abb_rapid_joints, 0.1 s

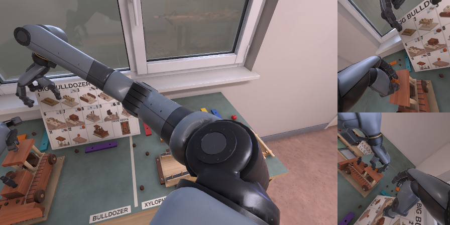R joints 64 37 -19 62 71 -87 -34, 727 -219 289, 1 0 -100, 57 82 1, 72, tips 17 3 124, 28 91 125, 6 91 124, -13 40 67. L joints 65 13 -50 67 31 -70 44, 718 -62 194, 5 1 -100, -97 25 -5, 8, tips 17 -34 123, 25 -59 124, 6 -58 124, -14 -42 56. Torso joints 675. Base. Head -58 42. Camera 95 -71 637, 39 -63 -67, -85 -53 0
T_ROB_R: MoveAbsJ [63.8,36.8,-18.8,62.2,71.4,-86.6,-33.9], vmax, fine, tool0;
T_ROB_R: g_MoveTo 71.6;
T_ROB_R: Set_thumb [16.8,2.8,123.7];
T_ROB_R: Set_index [27.6,90.8,124.8];
T_ROB_R: Set_middle [5.6,91.0,124.4];
T_ROB_R: Set_ring [-13.1,40.3,66.7];
T_ROB_L: MoveAbsJ [64.9,13.5,-50.2,67.3,30.5,-69.8,43.6], vmax, fine, tool0;
T_ROB_L: g_MoveTo 8.3;
T_ROB_L: Set_thumb [16.7,-33.9,123.0];
T_ROB_L: Set_index [24.6,-59.1,124.5];
T_ROB_L: Set_middle [5.6,-58.3,123.9];
T_ROB_L: Set_ring [-13.5,-42.2,56.3];
Set_torso [675.4];
Set_base [0.0,0.0,0.0];
Set_head [-57.9,41.9];

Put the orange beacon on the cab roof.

T_ROB_R: g_MoveTo 72.1;
T_ROB_R: Set_thumb [16.9,2.5,123.6];
T_ROB_R: Set_index [27.2,91.0,124.8];
T_ROB_R: Set_middle [5.6,91.2,124.4];
T_ROB_R: Set_ring [-13.2,40.1,66.5];
T_ROB_L: MoveAbsJ [64.6,13.2,-50.2,66.7,30.8,-69.3,43.4], vmax, fine, tool0;
T_ROB_L: g_MoveTo 0.0;
T_ROB_L: Set_thumb [19.6,-55.1,114.8];
T_ROB_L: Set_index [23.6,-48.3,120.4];
T_ROB_L: Set_middle [5.6,-48.8,119.2];
T_ROB_L: Set_ring [-13.4,-42.2,56.2];
Set_base [0.0,-0.2,0.0];
